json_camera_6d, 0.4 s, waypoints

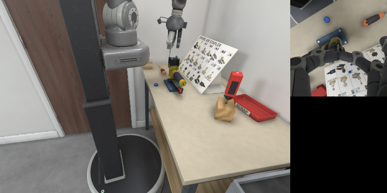R 155 -298 884, -9 82 57, 36 -51 78, 1, tips 0 -14 158, 30 95 176, 0 10 160, -30 95 176. Base. Camera 1295, -1 -84 -54
{"arm": {"position": [0.155, -0.298, 0.884], "rotation": [-0.929, -0.274, 0.248, 0.359, -0.508, 0.783], "gripper": 0.001, "thumb": [0.000, -0.014, 0.158], "index": [0.030, 0.095, 0.176], "middle": [0.000, 0.010, 0.160], "ring": [-0.030, 0.095, 0.176]}, "base": [0.000, 0.000, 0.000]}

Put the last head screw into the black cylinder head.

{"arm": {"position": [0.155, -0.281, 0.895], "rotation": [-0.928, -0.281, 0.244, 0.359, -0.509, 0.782], "gripper": 0.000, "thumb": [0.000, -0.010, 0.155], "index": [0.030, 0.095, 0.176], "middle": [0.000, 0.002, 0.156], "ring": [-0.030, 0.095, 0.176]}, "base": [0.000, 0.000, 0.000]}
